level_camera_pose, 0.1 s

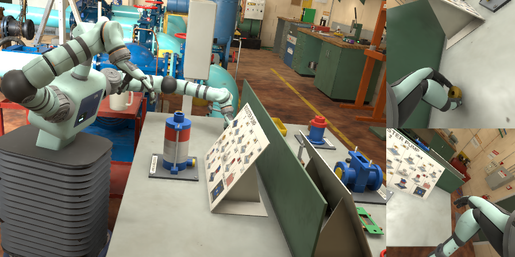R -141 334 1083, 0 100 0, 88 0 -47, 81, tips 13 -23 96, 18 100 97, 3 101 98. L 242 674 1687, 0 100 0, -53 0 85, 14, tips 13 -21 104, 13 -57 105, 6 -37 56. Base. Camera 690, 4 36 93, 99 -10 0
R465584521500600500588500453081t500500500i500500500m500500500 L560668672500600500447500585014t500500500i500500500m500500500 B500500500

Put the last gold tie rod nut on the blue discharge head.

L560662671500600500447500585000t501486497i502512497m500500498
